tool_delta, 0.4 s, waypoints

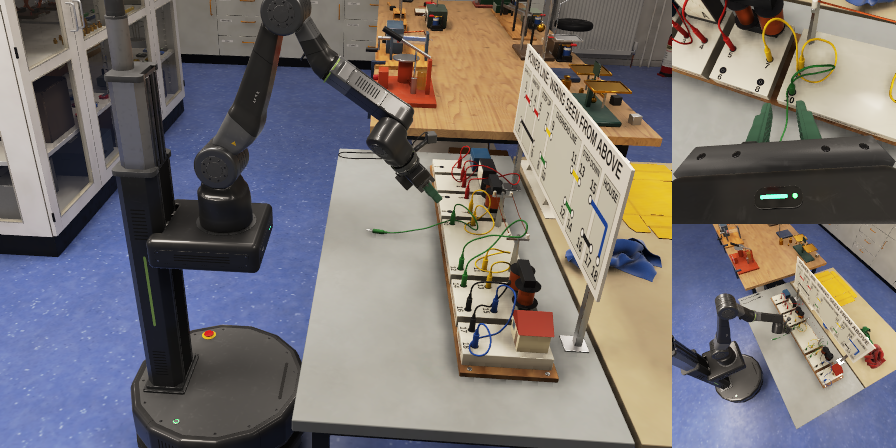R 265 722 1467, 61 76 23, 34 2 -94, 30. Base. Camera 854, 1 49 87, 100 -2 0

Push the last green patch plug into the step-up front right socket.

R451470458522465525500 B499501500
